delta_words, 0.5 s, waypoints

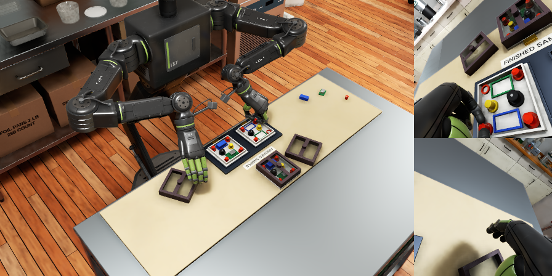R -35 1035 881, 0 100 0, 33 0 -94, 96, tips 15 -27 114, 21 116 118, 4 116 119, -13 117 116, -28 112 97. L 188 1087 1147, 7 99 9, -88 2 48, 2, tips 18 -34 106, 18 -57 109, 6 -44 65, -10 -42 58, -22 -41 53. Base. Camera 1122, 0 72 70, 100 0 0

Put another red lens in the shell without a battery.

R left 28 down 8 near 18 cw 21t500505503i500500500m500501500r500500500l500503498 L right 0 tipnear 5 tipleft 3 close 2t500499499i501504498m500500501r500500501l500500501 B501500500
